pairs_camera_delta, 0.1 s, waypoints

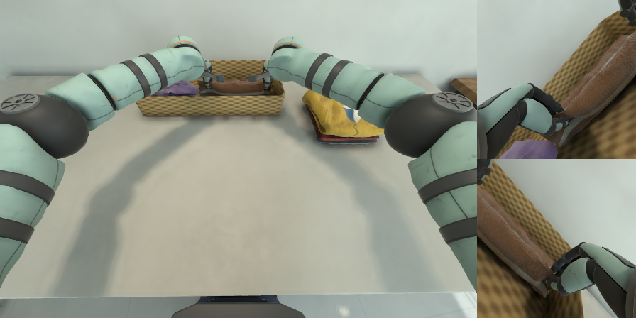R 97 -260 603, -1 35 94, -3 -94 35, 4, tips 14 32 104, 17 49 105, 3 48 105. L -104 -262 603, 1 35 94, -5 94 -35, 3, tips 14 -31 104, 18 -47 106, 3 -47 105. Base. Head 0 34. Camera 399, 0 -58 -81

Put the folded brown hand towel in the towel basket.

R: position x=+1 y=+9 z=+2 rotation rx=-4.6 ry=+0.0 rz=+0.1 grip=-4 thumb thumb_x=+1 thumb_y=+14 thumb_z=-6 index index_x=+0 index_y=-12 index_z=-4 middle middle_x=+0 middle_y=-5 middle_z=-3 | L: position x=+0 y=+9 z=+1 rotation rx=-4.3 ry=+0.0 rz=+0.0 grip=-3 thumb thumb_x=+0 thumb_y=-18 thumb_z=-7 index index_x=-1 index_y=+12 index_z=-5 middle middle_x=+0 middle_y=+5 middle_z=-2 | base forward=+1 left=+0 turn_left=+0.0 | head pan=+0.0 tilt=+0.1
